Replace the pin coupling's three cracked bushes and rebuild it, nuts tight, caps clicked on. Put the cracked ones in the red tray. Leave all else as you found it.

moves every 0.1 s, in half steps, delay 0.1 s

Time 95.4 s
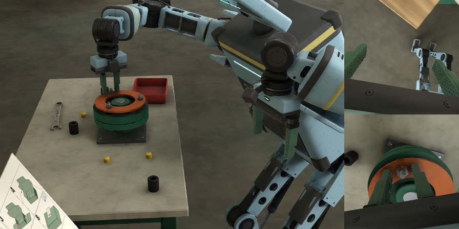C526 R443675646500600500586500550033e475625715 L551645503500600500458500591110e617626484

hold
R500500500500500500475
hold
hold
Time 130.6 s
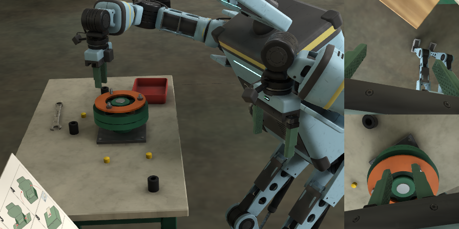C526 R437664638500600500538500592033e471624707 L551645503500600500458500591110e617625484

R531486413499580502500e490478436
R526496427499568502500e494480446
R521504444500554500500
R512506467498534499500
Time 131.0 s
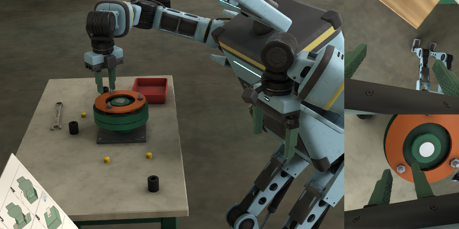C526 R443662621500600500581500559033e469619693 L551645502500600500458500591110e617625484

hold
R500500500
hold
R500500500
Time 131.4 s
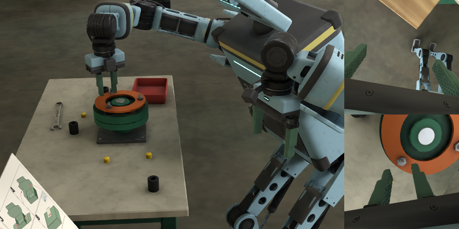C526 R444663618500600500587500550033e468619690 L551645503500600500458500591110e617625484

R500514500
R500536500502498501500
R500546500502496501500
R500544500
